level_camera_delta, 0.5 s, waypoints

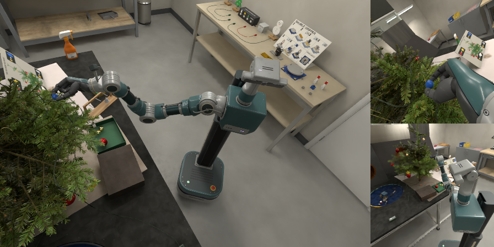R -428 663 577, -63 26 -73, -76 0 66, 9, tips 16 30 124, 15 64 125, 7 45 63, -10 43 56, -22 42 51. Base. Camera 1137, 12 80 59, 99 -15 0

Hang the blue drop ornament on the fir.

R495501496500500500491t501510497i502490497m500500501r500500501l500500500 B500500500
